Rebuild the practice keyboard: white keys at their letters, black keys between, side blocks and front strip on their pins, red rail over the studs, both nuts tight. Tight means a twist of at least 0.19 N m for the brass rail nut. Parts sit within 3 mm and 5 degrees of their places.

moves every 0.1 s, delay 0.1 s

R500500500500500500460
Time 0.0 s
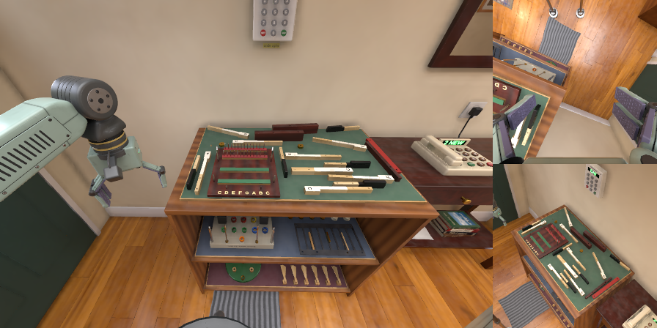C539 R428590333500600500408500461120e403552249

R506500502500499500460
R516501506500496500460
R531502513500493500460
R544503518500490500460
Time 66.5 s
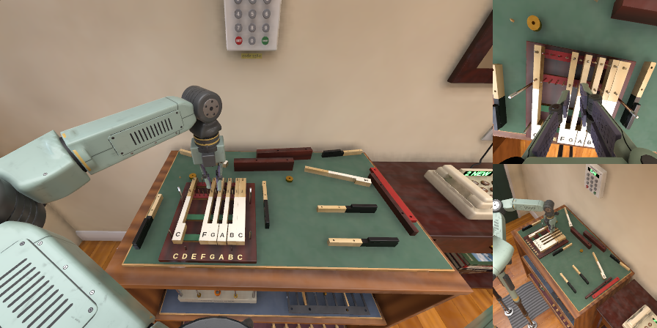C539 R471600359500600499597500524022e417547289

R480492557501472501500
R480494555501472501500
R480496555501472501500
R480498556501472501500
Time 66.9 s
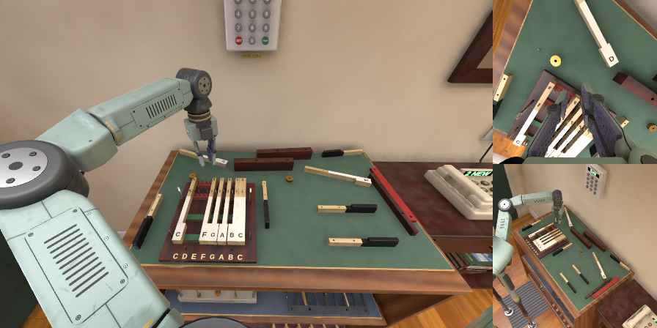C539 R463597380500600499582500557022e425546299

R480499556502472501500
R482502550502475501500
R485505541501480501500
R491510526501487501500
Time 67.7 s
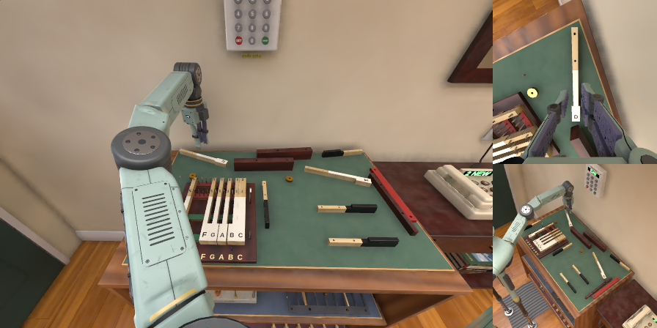C539 R453600411500600500542500591022e449554321

hold
hold
hold
hold
R500511501
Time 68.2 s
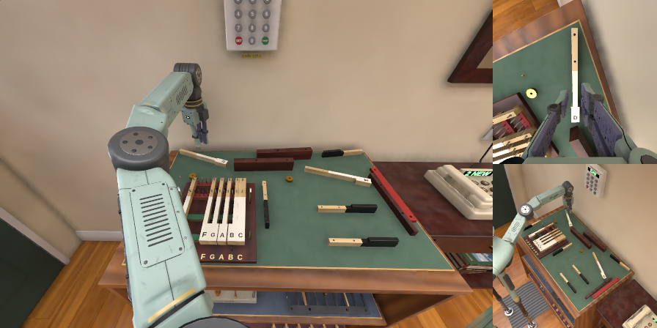C539 R453600411500600501542499591022e448553321

R500522501500499500500
R500532500
R500533500
R500525500
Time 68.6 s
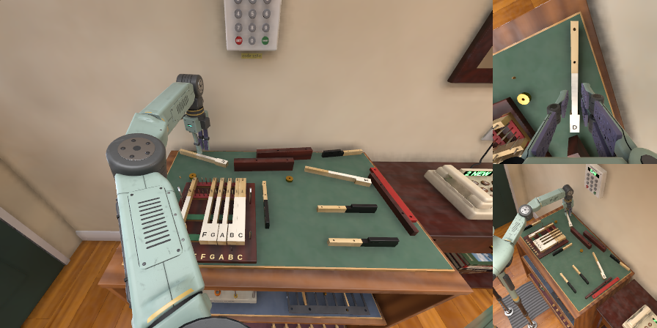C539 R453612411500600500541500591022e445559321

R500514500
R501506500500500500500
hold
hold
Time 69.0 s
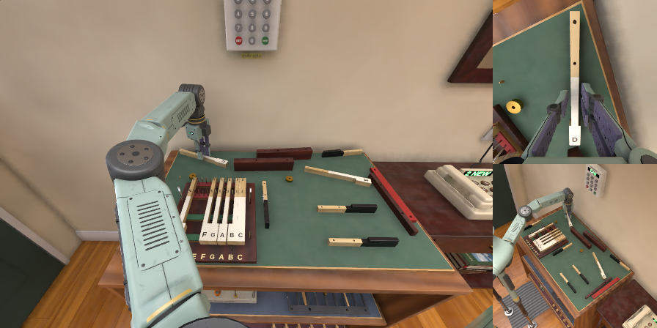C539 R453616411500600500541500591022e444560321

R500500500500500500478
hold
hold
hold
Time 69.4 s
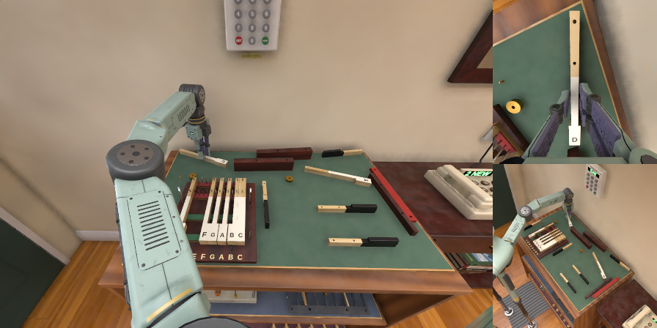C539 R453616411500600500541500591013e444560321

hold
hold
hold
hold
R500490500
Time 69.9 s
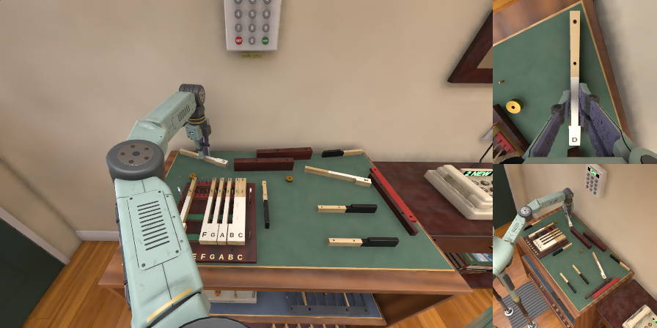C539 R453616411500600500541500591012e444560321

R500481500
R500473498
R501471494500502500500
R501474481500509500500
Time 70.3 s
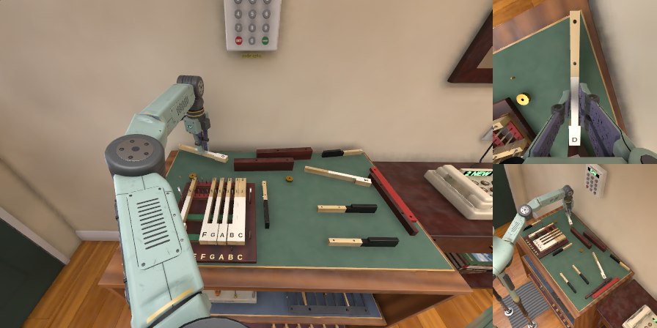C539 R453606410500600501542499591012e445555320

R503481466499517500500
R504485453499523500500
R505487445499527499500
R505489443499528499500e463492458
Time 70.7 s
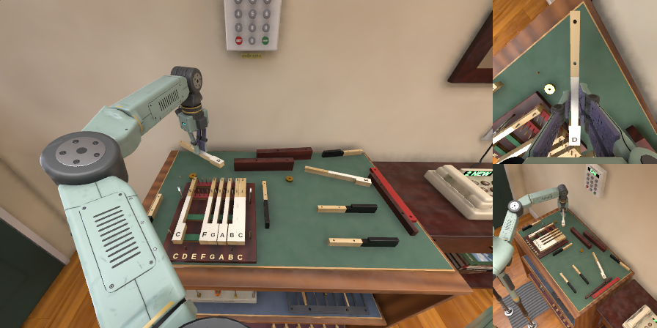C539 R455599391499600501568500573012e429548305

R505492442499528499500
R505494442499528499500
R506495442498528499500
R506497443498528500500
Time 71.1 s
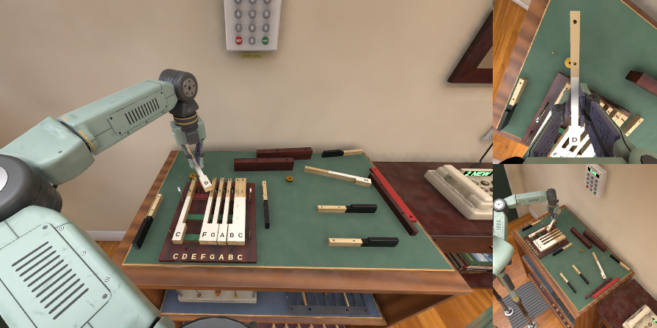C539 R456596369500600502590500543012e418546290

R505500444498528500500
R504503449499525499500
R504506457499521499500
R503510472499514499500
